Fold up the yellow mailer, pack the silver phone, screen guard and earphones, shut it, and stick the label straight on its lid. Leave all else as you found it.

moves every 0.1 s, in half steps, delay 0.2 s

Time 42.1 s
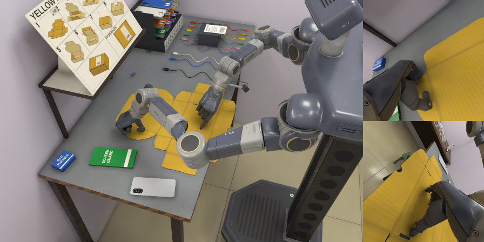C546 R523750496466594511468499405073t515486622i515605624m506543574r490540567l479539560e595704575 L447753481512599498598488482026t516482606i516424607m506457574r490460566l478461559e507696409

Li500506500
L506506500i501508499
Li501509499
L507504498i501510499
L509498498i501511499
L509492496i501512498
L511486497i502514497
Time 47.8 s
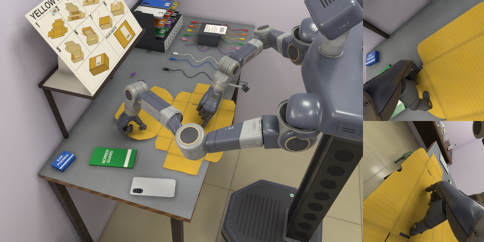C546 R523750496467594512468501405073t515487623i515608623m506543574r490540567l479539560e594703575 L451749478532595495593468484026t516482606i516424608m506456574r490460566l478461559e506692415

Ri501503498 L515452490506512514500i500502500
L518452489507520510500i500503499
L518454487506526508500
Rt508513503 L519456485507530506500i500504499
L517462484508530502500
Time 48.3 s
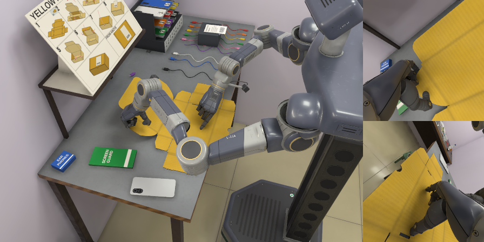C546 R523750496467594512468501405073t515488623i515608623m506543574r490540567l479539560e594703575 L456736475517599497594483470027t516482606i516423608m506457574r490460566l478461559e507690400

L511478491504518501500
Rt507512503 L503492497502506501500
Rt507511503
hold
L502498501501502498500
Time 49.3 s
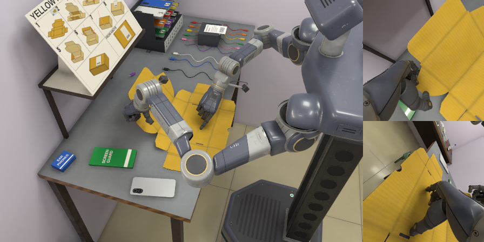C546 R523750496467594512468501405073t515487623i515608623m506543574r490540567l479539560e594704575 L461726471516599500577487437026t516482606i516425608m506457574r490460566l478461559e509690388

L517480486512548495500
Rt506511502 L512486489510550495500
L510488488510550495500
L512490489509548496500
Rt505511503 L512490489507548498500e492492519
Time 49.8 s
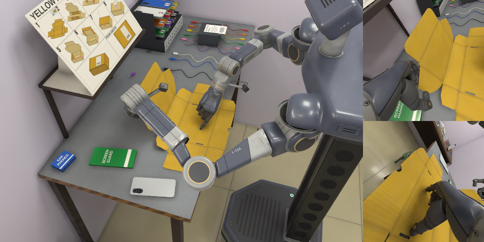C546 R523750496467594512468501405074t515487622i515608623m506543574r490540567l479539560e594703575 L466720467523597502540493408026t516482606i516425607m506457574r490460566l478461559e510693386

L511490491507548498500e487480523
L510492493504548501500
Ri501502499 L510494493503550505500i500501500
Rt505510503 L512494495500550508500
Rt504510503 L514494496499548510500
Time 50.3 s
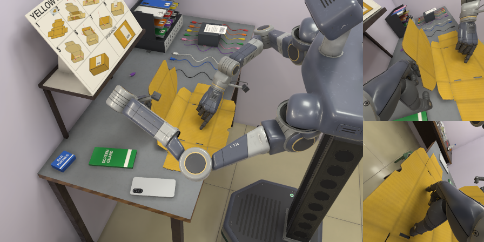C546 R523750496467594512468501405074t515487622i515608623m506543574r490540567l479539560e594704575 L469717464523597497495498400026t516482606i516425607m506457574r490460566l478461559e508690392

L512498501500544508500
Rt504510502 L508518523499528504500i500501501
L505542547498508499500
L503558555499496496500
L500564550500490494500e501522534
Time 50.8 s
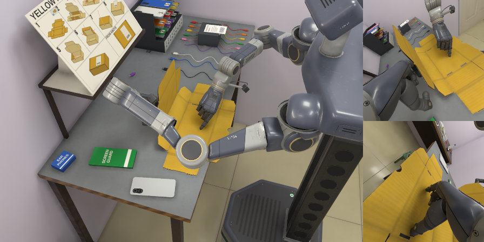C546 R523750496467594512468501405074t514486622i515607623m506543574r490540567l479539560e594704575 L472719467515598490460497408025t516482606i516426608m506457574r490460566l478461559e506687401

Rt505509502 L500568544500486492500e502524528
L499570539500484492500i500499500e505528526
L498570535500486492500
L497568532502486494500
L500564529501488496500
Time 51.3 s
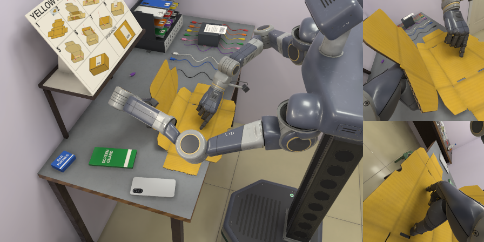C546 R523750496467594513467501405073t514488623i515608622m506543574r490540567l479539560e594703575 L472736479524597492469500405025t516482606i516425608m506457574r490460566l478461559e507693410

Ri502501499 L503560526501490496500
L507550519501492498500
L511540512
Rt504508502i501501499 L508522507502496501500
hold
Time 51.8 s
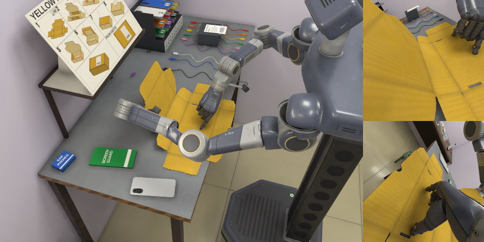C546 R523750496467594513467501405073t515488623i515609622m506543574r490540567l479539560e594703575 L474751486529596495477502403026t516482606i516425608m506457574r490460566l478461559e509700417

Ri501500500
hold
L500500500
L507496498
L514488496
Rt505508502 L518482495
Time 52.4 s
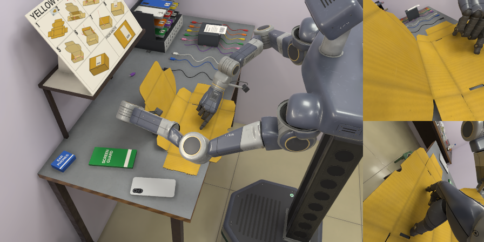C546 R523750496467594512467501405073t514487622i515608623m506543574r490540567l479539560e594704575 L475753486529596496478502402026t516482606i516425608m506457574r490460566l478461559e510702416

L523478494e499502468
L525478493499504502500
L528478489501508502500
Rt504508502 L534480485503510505500
L536480483502510507500
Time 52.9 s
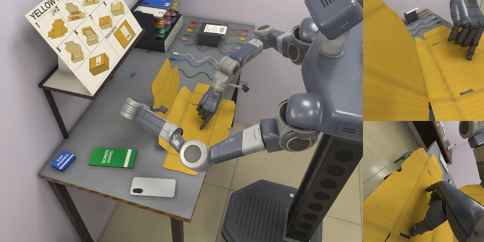C546 R523750496467594512468501405073t515487622i515608623m506543574r490540567l479539560e594703575 L480748485529596495477502403026t516482606i516425608m506457574r490460566l478461559e510703409

L537484480503506511500
L538486478506502516500i500500499
L538492476506500521500i500501499e520520437
L540496476508500523500
Ri502500500 L540504478506500521500
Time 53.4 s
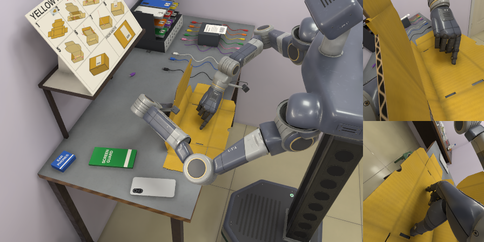C546 R523750496467594512468501405073t514487622i515608623m506543574r490540567l479539560e594703575 L490743480519598497471503404026t515481606i516424608m506457574r490460566l478461559e513708397

Rt505507502 L537510481505500518500t503501501i500501500
L533516487503500511500
L528516489503500505500t504502501i500502500
L519514493t505502501
Ri502501499 L509508496499502498500i500502500
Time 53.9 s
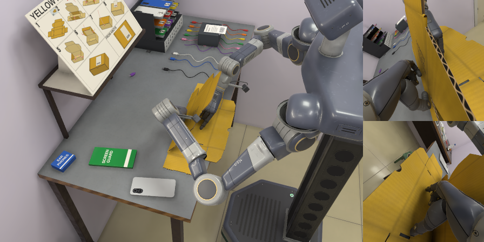C546 R523750496467594512468501405074t514487622i515608623m506543574r490540567l479539560e594704575 L498744476501600503471503404025t514481606i516424607m506457574r490460566l478461559e520714385

L491500502496502493500t506502501i500502500
L475494507495502490500t506502501
Rt505507501 L463492512494502484500t506502501
Ri502502499 L457496512494500479500i500499500
L453502511493500475500
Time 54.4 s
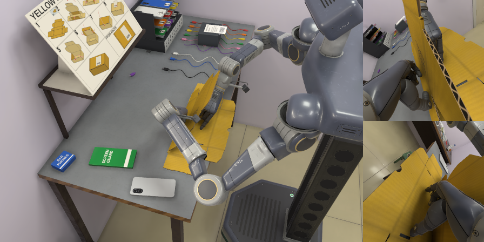C546 R523750496466593512468501405074t514486622i515607623m506543574r490540567l479539560e594704575 L497743476504600501470503405025t517481606i516426608m506457574r490460566l478461559e519713386

Rt506506501 L452506507493500473500t500501500
Rt505505501 L448506491497500476500t499500500e478468541
Ri501501499 L444504469499500481500t498500500
Rt504505501 L444500442503500488500t497499500
Ri501501499 L447494418508500494500
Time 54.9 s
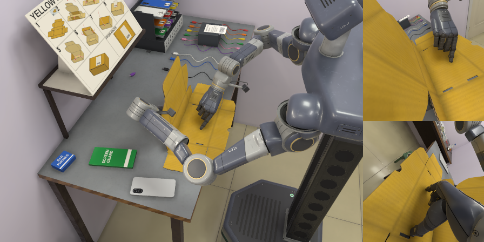C546 R523750496467594512467501405074t515487622i516608623m506543574r490540567l479539560e594704575 L486743477527596496470504405027t520483607i516425608m506457574r490460566l478461559e511705399

L452488394512500501500
L463484385515498506500e516498430
Ri501501499 L491480393516494511500e533514408
Ri501501499 L523476413514490515500e552532399
L554476443512488516500e571548406
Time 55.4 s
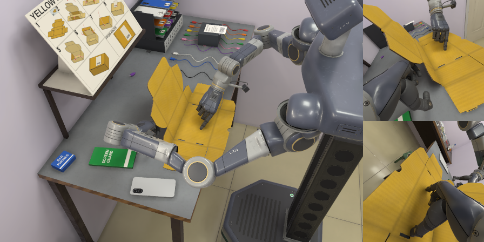C546 R523750496467594512468501405074t514486622i515608623m506543574r490540567l479539560e594704575 L473741453531595504471514405026t517482607i516425608m506457574r490460566l478461559e512702391

L575474470510486515500e583556422
L587474480510484515500e592560435
L599470481512480516500e605564445
L603470484513480518500e612562460
Ri501502499 L567480490509488513500e574538482
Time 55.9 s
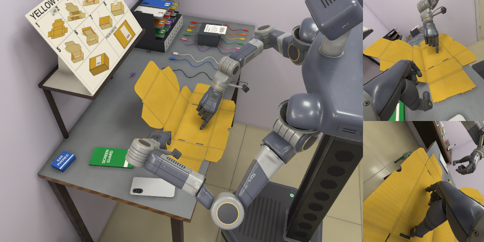C546 R523750496467594512468501405074t514486621i515608623m506543574r490540567l479539560e594704575 L487734438514597519480521404026t517482607i516425608m506457574r490460566l478461559e532715367

L523492498
hold
hold
hold
hold
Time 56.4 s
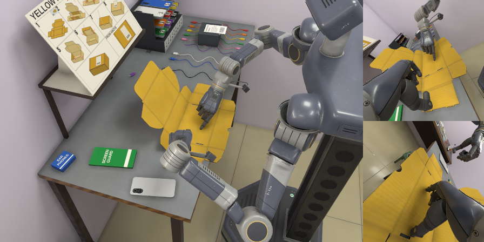C546 R523750496467594512468501405074t514486621i515608623m506543574r490540567l479539560e594704575 L502729436502597526488526404026t517482607i516425608m506457574r490460566l478461559e548724362

hold
hold
hold
Ri502502499
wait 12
Ri502502499
Ri502502499
Ri502502499
hold
hold
hold
hold
hold
hold
R494510507
R494496507
R496482505i501502499
R499472502i500502498
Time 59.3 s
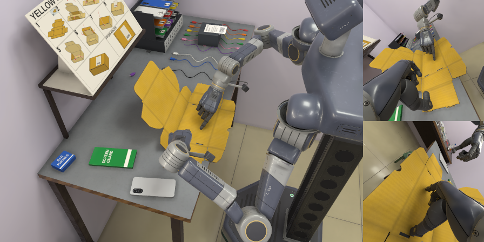C546 R523749496467594512468501405073t516488622i517608623m506543574r490540567l479539560e594703576 L501729436503597526487526404026t517482607i516425608m506457574r490460566l478461559e548724362

R504478499t498498501i498501500
Rt497497500i498500500
hold
hold
Ri500499500
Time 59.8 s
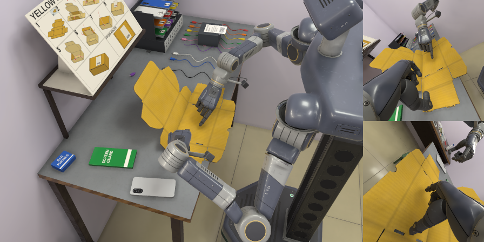C546 R522745497467594511467500405072t516488623i515607623m506543574r490540567l479539560e594702576 L501729436503597526487526404026t517482607i516425608m506457574r490460566l478461559e548724362

hold
B495499501
R502498499 B483496503
B470492506
B462490508
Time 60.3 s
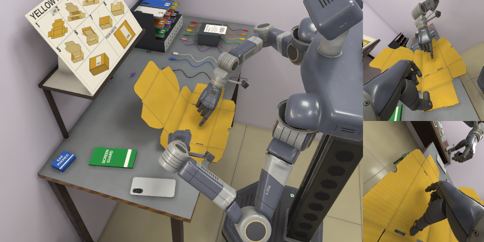C546 R523746496468594511468500405071t515488623i515606623m506543574r490540567l479539560e595702576 L502730436503597526488526404026t517482607i516425608m506457574r490460566l478461559e549724362

B464490507
B475493505
hold
hold
hold
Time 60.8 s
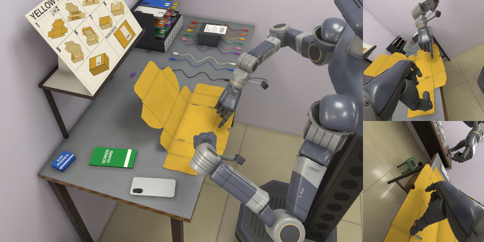C546 R542745493466594511470500405071t515488623i515606623m506543574r490540567l479539560e609701574 L522728432501597526490526404026t517482607i516425608m506457574r490460566l478461559e569724359

hold
hold
hold
hold
hold
